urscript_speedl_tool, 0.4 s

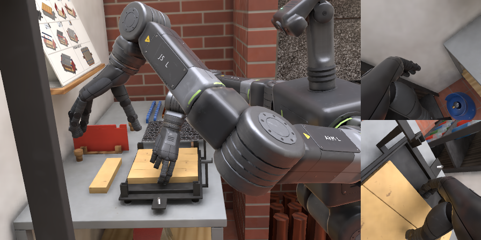R -76 489 984, -35 89 28, -3 29 -96, 75, tips 15 2 125, 24 92 125, 6 92 126, -10 40 66, -22 39 59. L -158 228 666, 5 100 4, 99 -4 -10, 96, tips 15 12 123, 21 -106 124, 4 -106 125, -13 -107 122, -28 -104 102. Base. Camera 1364, -1 31 95, 100 5 0

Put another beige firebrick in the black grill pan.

speedl(in_tool([-0.028, -0.016, -0.035, 0.01, 0.05, 0.09]), a=5) # right
rq_move(7) # right
set_thumb([0.000, -0.006, 0.000]) # right
set_index([0.000, 0.021, -0.002]) # right
set_middle([0.000, 0.006, 0.000]) # right
set_ring([0.000, 0.000, 0.000]) # right
set_little([0.000, 0.000, 0.000]) # right
speedl(in_tool([0.001, -0.001, 0.000, 0.00, 0.00, 0.00]), a=5) # left
rq_move(0) # left
set_thumb([0.000, 0.000, 0.000]) # left
set_index([0.000, 0.000, 0.000]) # left
set_middle([0.000, 0.000, 0.000]) # left
set_ring([0.000, 0.000, 0.000]) # left
set_little([0.000, 0.000, 0.000]) # left
set_base([0.000, 0.000, 0.000])
